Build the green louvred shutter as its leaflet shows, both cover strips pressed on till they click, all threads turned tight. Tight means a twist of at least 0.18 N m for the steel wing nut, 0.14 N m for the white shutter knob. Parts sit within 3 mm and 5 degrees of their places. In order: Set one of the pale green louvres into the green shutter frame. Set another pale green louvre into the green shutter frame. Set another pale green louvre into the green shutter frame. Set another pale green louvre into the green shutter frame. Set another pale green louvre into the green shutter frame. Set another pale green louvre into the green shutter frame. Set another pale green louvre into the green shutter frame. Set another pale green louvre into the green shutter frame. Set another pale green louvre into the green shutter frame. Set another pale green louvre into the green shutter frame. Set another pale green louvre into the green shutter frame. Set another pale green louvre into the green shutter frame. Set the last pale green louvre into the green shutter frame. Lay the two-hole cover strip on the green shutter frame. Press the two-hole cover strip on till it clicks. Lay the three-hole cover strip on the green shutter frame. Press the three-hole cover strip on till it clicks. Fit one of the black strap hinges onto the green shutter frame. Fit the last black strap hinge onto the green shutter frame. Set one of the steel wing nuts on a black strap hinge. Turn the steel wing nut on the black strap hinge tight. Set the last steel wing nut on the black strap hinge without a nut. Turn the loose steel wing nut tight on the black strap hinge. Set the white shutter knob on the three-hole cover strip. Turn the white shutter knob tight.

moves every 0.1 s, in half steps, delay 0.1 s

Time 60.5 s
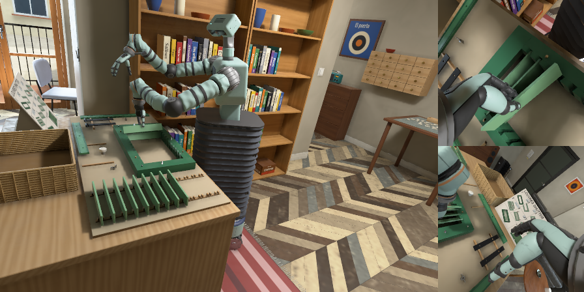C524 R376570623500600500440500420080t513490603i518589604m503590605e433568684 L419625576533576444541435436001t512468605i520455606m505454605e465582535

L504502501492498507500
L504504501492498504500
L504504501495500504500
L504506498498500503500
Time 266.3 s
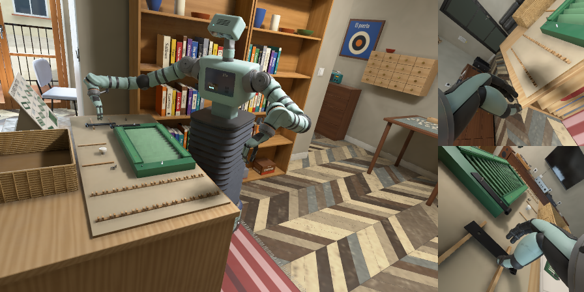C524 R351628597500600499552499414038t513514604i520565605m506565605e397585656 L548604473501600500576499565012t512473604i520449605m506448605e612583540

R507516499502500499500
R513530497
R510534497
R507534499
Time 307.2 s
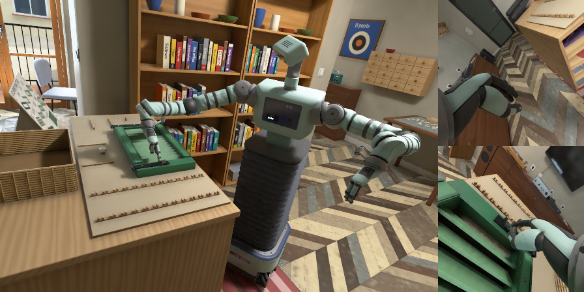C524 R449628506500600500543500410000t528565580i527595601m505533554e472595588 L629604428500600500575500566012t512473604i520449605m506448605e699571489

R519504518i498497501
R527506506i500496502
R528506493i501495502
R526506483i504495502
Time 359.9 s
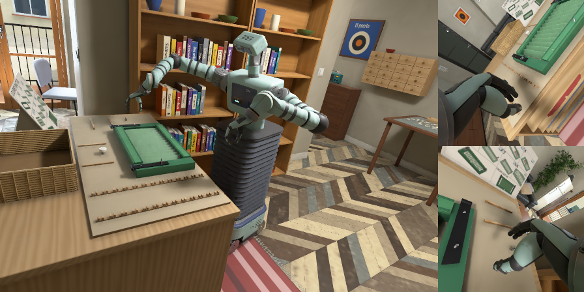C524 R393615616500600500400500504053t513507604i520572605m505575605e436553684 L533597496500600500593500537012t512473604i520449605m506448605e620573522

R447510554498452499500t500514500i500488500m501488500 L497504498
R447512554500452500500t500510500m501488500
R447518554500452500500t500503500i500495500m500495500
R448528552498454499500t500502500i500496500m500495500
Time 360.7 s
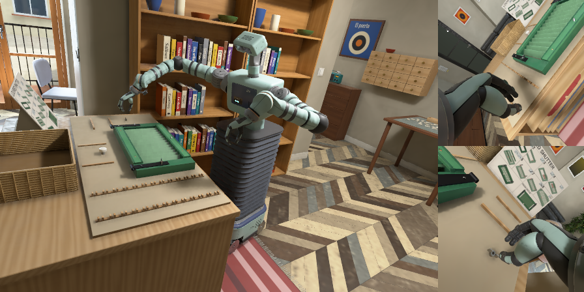C524 R377628635500600500414500449016t513527603i520555605m506556604e438558698 L533597496500600500593500537012t512473604i520449605m506448605e620573522

R494526501m500501501
hold
hold
hold
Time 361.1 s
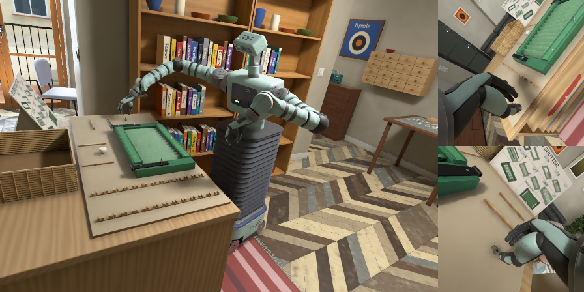C524 R377630635499600500414500449023t512521604i520558605m506558605e438559698 L533597496500600500593500537012t512473604i520449605m506448605e620573522

hold
R492518497
R492530497499502497500
R491534499e499496497
R493532500
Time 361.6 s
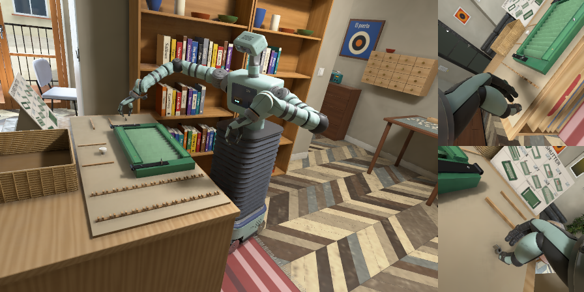C524 R376634635500600500414500450023t512521604i520558605m506558605e437561696 L533597496500600500593500537012t512473604i520449605m506448605e620573522

R494530498
R493526500
hold
hold
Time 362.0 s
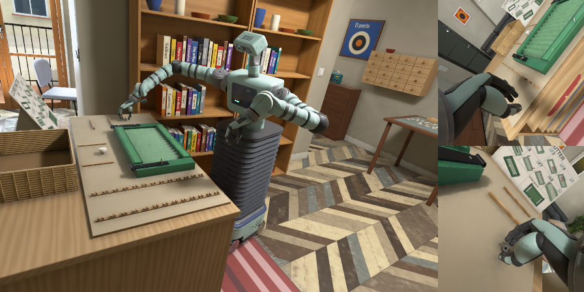C524 R376639634500600500414500450023t512521604i520558605m506558605e437563694 L533597496500600500593500537012t512473604i520449605m506448605e620573522

hold
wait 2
R494506501
hold
hold
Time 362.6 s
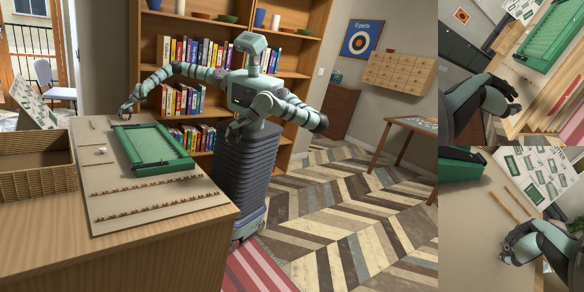C524 R376639634500600500414500450023t512522604i520558605m506558605e437563695 L533597496500600500593500537012t512473604i520449605m506448605e620573522

Rt500503500i500498500m500497500
Rt500506500i500496500m500495500
Ri500496500m500495500
Rt500505500i500495500m500495500
Rt500505500i500495500m500495500
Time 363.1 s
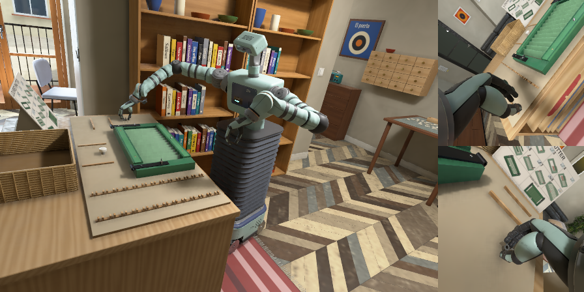C524 R376639635500600500414500450013t512526605i520553605m506552605e437563695 L533597496500600500593500537012t512473604i520449605m506448605e620573522

Rt500505500i500495500m500495500
Rt500506500i500495500m500495500
Rt500501500i500495500m500499500
Rt500504499i500499500m500498499
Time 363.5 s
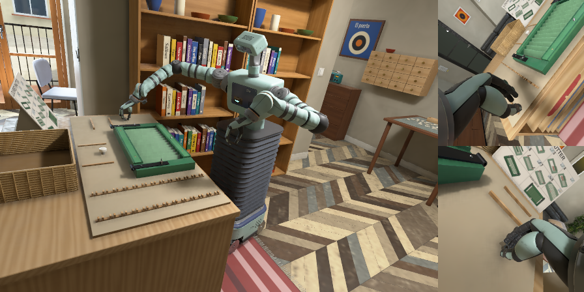C524 R376639634500600500414500450007t512528606i520549606m506548606e437563695 L533597496500600500593500537012t512473604i520449605m506448605e620573522

Rt501509497i499498499m499497498
Rt501513496i499496498m499495498
Rt501513496i499495498m499495498
Rt501512496i499494498m500494498
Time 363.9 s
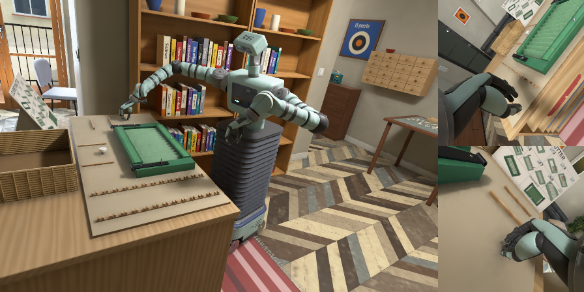C524 R376639635500600500414500450005t512530605i520549606m505547605e437563695 L533597496500600500593500537012t512473604i520449605m506448605e620573522

Rm500495498
Ri498493498
hold
hold
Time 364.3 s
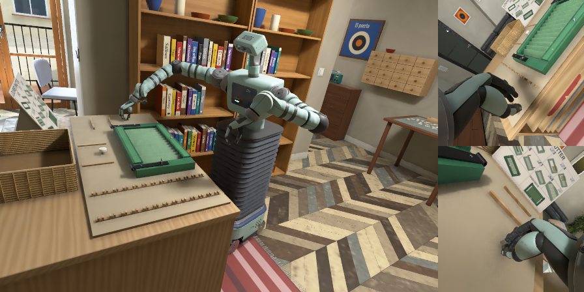C524 R376639634500600500414500450004t512531605i520549606m505547605e437563695 L533597496500600500593500537012t512473604i520449605m506448605e620573522

R493482500
R493458500
R496434500500498500500
R499422494500494500500
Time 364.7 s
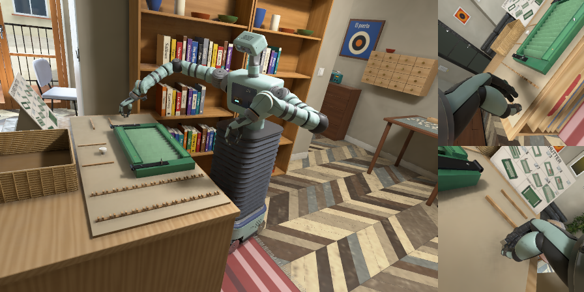C524 R376630634500600500414500449004t513531605i520549606m505547605e438559697 L533597496500600500593500537012t512473604i520449605m506448605e620573522

R507432481501478498500
R516452467501462498500
R519476460499454497500
R521492456499450497500
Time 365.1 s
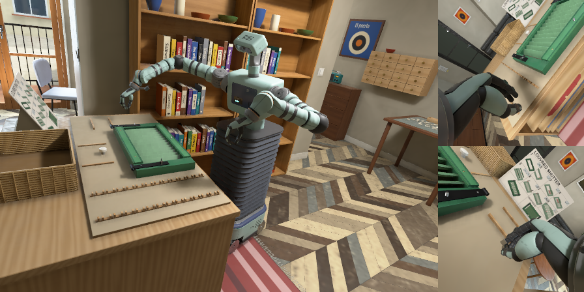C524 R381618628500600500429500429004t513531605i520549606m505547605e439556699 L533597496500600500593500537012t512473604i520449605m506448605e620573522

R523500456500448500500
R523504456500450500500
R522504457498450499500
R522504457498448499500e494502480
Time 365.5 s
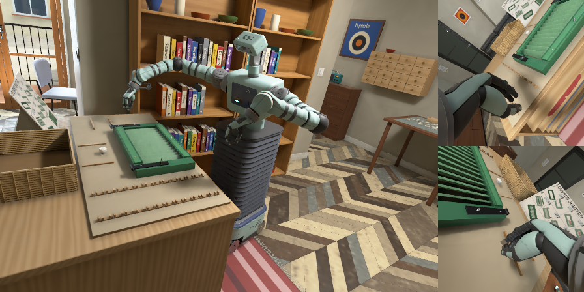C524 R387617618500600500462500408004t513531605i520549606m505547605e437559694 L533597496500600500593500537012t512473604i520449605m506448605e620573522

R522506457500450500500
R523504456500450500500
R523504456500450500500
R522504455500450500500
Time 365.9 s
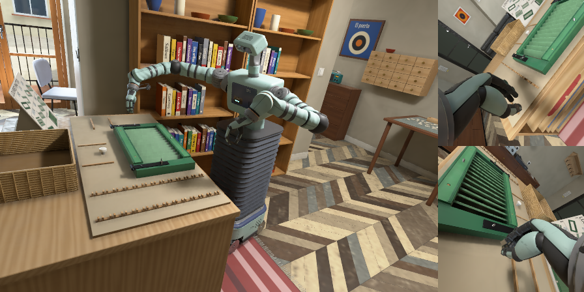C524 R394617608500600500500500400004t513531605i520549606m505547605e435564686 L533597496500600500593500537012t512473604i520449605m506448605e620573522

R522504455501450498500t499510497i499492497
R523506456501450498500
R522514457500452500500
R519524460500456500500e502526449
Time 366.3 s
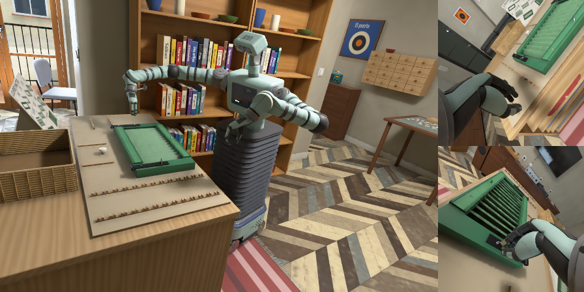C524 R400618599500600500538500408004t511530605i520548605m505547605e434569673 L533597496500600500593500537012t512473604i520449605m506448605e620573522

R508534472500470500500t501511496i498494497e504530464
R499538487500488500500
R496524495
R496510500500500500500
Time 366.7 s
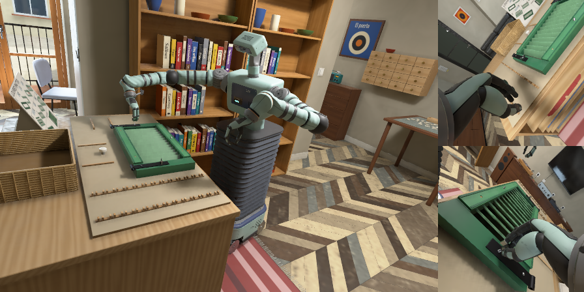C524 R402624595500600500551500414004t511531604i520548605m505547605e435575666 L533597496500600500593500537012t512473604i520449605m506448605e620573522

hold
hold
hold
hold
hold
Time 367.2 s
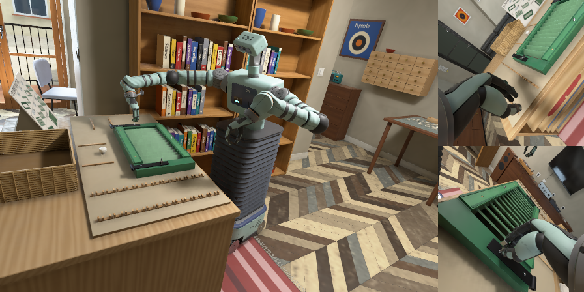C524 R402624595500600500551500414004t511531604i520548605m505547605e435575666 L533597496500600500593500537012t512473604i520449605m506448605e620573522

R492508495
R488510492
R490512494
R493512496
R491510499t503511497i499493498
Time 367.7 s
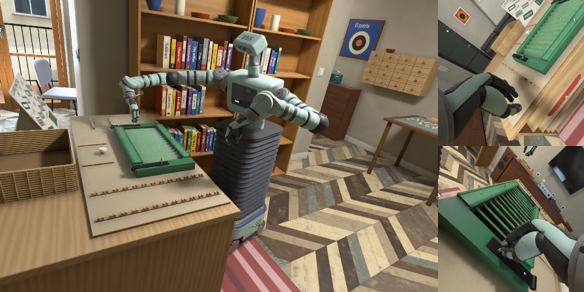C524 R402625594500600500551500414004t511531604i520548605m505547605e435576664 L533597496500600500593500537012t512473604i520449605m506448605e620573522

R491510499
R494510498e498500511
R493508496502500501500e500502512
R493508496
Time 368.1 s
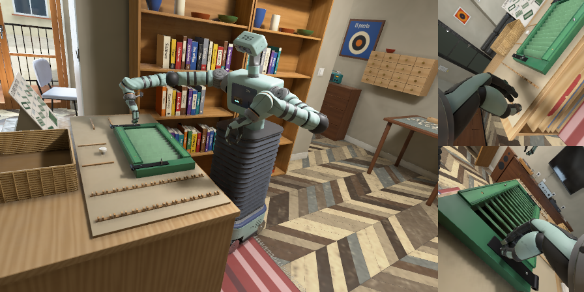C524 R402626594500600500551500414004t513531605i520548605m505547605e435578664 L533597496500600500593500537012t512473604i520449605m506448605e620573522

R497508498
R494508498
hold
R492508497t500511496m500496498
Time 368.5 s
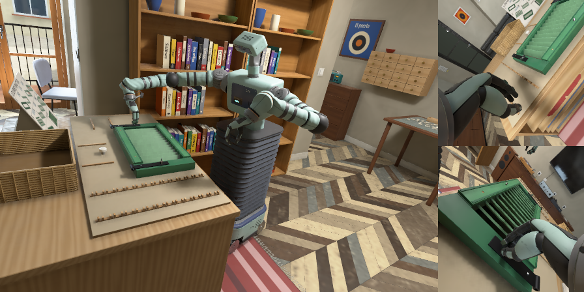C524 R402627594499600500551501414004t513530605i520548605m505547605e435579664 L533597496500600500593500537012t512473604i520449605m506448605e620573522

hold
R494506498
hold
hold
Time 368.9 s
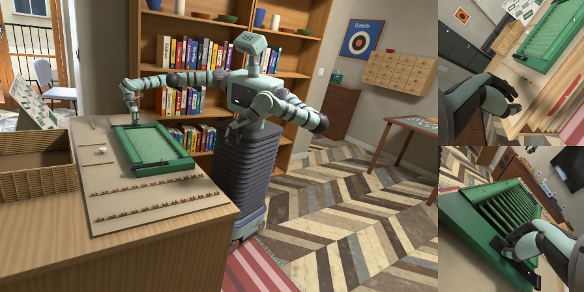C524 R402628594499600500551501414005t512530605i520548605m505547605e435579664 L533597496500600500593500537012t512473604i520449605m506448605e620573522

Rt500506498i499496498m500498499
Rt501500500i500501500m500499500
Rt500499500m500501500
Rt500499500i500502500m500502500
Rt500498500i500502500m500503500
Rt500498500i500503500m500503500
Rt500493500i500507500m500508500
Rt500495500i500505500
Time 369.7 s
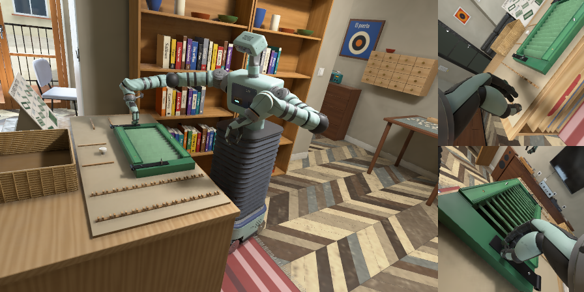C524 R402628594499600500551501414012t513527605i520552605m505550605e435579664 L533597496500600500593500537012t512473604i520449605m506448605e620573522

hold
Ri500501500
hold
hold
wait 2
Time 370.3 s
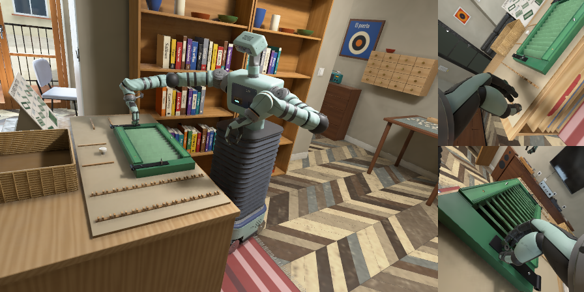C524 R402628594499600500551501414021t513522605i520556605m505557605e435579664 L533597496500600500593500537012t512473604i520449605m506448605e620573522

R494494498
R497476498500504500500
R495472504498516499500
R492484512498534499500
